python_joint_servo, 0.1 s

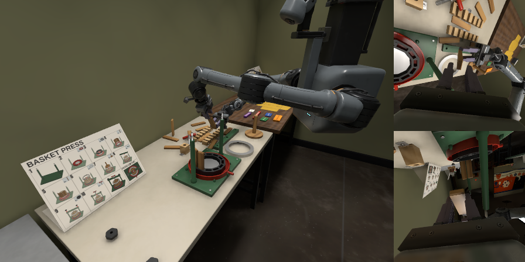R joints 48 74 -82 107 8 32 63, 498 -209 167, 43 90 -11, -90 43 0, 29. L joints 102 0 -98 58 -65 43 -46, 534 -129 266, -25 -53 -81, -34 -73 59, 30. Torso joints 348. Base. Camera 516 904 664, 7 -90 -44, -100 -7 -2
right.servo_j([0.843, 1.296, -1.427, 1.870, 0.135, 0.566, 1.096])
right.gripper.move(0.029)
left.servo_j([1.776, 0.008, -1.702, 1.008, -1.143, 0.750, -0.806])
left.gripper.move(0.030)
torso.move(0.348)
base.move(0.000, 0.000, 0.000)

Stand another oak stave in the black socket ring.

right.gripper.move(0.000)
left.servo_j([1.744, -0.022, -1.708, 0.996, -1.118, 0.726, -0.802])
